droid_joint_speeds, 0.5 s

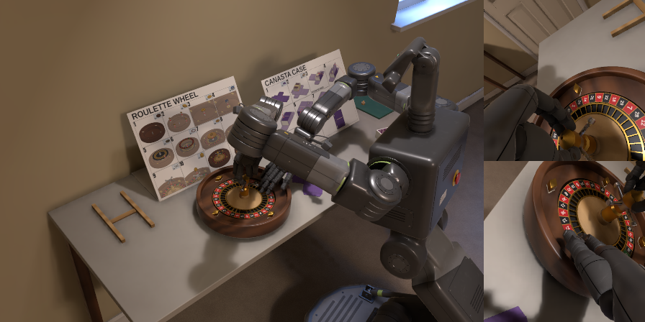R joints 95 25 -95 115 -107 60 -154, 387 27 818, -7 -16 -99, 38 91 -17, 30, tips 56 104 75, 27 143 97, 5 153 102, -17 145 98, -40 123 85. L joints 123 23 -119 101 -80 104 -18, 465 182 901, -1 0 -100, 5 -100 0, 18, tips 16 -28 125, 24 -61 126, 7 -62 126, -10 -42 56, -22 -41 51. Torso joints 202. Base. Camera -211 1104 1824, 48 -64 -60, -80 -60 1

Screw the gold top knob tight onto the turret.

[0.00, 0.00, 0.00, 0.00, 0.00, 0.00, -0.01, 0.69, 0.000, 0.000, 0.000, 0.000, 0.000, 0.000, 0.000, 0.000, 0.000, 0.000, 0.000, 0.000, 0.000, 0.000, 0.000, 0.07, 0.24, 0.00, 0.45, -0.56, -0.30, -0.76, 0.96, 0.000, 0.000, 0.000, 0.000, 0.000, 0.000, 0.000, 0.000, 0.000, 0.000, 0.000, 0.000, 0.000, 0.000, 0.000, 0.001, 0.000, 0.000, 0.000]
